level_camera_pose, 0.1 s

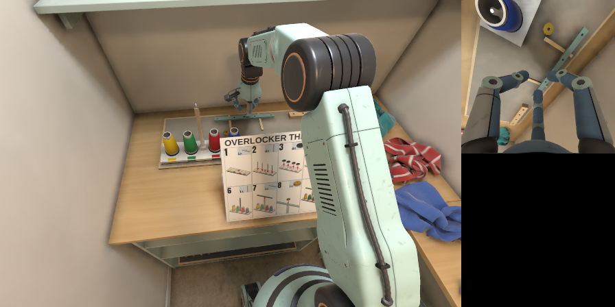R 62 562 619, -1 99 11, -10 -11 99, 35, tips 0 -26 147, 22 13 146, -22 13 146. Base. Camera 707, 0 81 59, 100 0 0
R516640405499599511490489599035t500500500i500500500m500500500 B500500500

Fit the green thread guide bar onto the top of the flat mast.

R519649414499599513491487599036
